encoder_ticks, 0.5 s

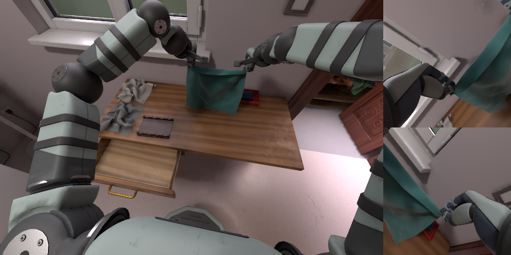R joints 143 3 22 85 17 -7 -8, 660 -107 1074, 23 3 -97, 97 10 24, 0, tips 9 41 101, 16 44 105, 2 48 105, -11 42 102. L joints 104 24 103 75 73 28 -53, 660 105 1077, 24 -2 -97, -96 9 -25, 0, tips 11 -34 103, 17 -42 105, 3 -43 105, -10 -38 103. Torso joints 689. Base. Head 10 55. Camera 126 11 1411, 56 10 -82, 17 -98 0
3680,2078,2294,3018,2245,1963,1963,0,9,41,101,16,44,105,2,48,105,-11,42,102,3233,2323,3223,2896,2882,2367,1448,0,11,-34,103,17,-42,105,3,-43,105,-10,-38,103,689,0,0,2048,2162,2674

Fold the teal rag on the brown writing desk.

3680,2077,2294,3018,2245,1963,1963,0,16,58,91,16,31,98,4,40,101,-11,42,102,3233,2323,3223,2896,2881,2367,1448,0,16,-58,91,16,-26,97,4,-35,101,-10,-38,103,689,0,0,2048,2162,2674
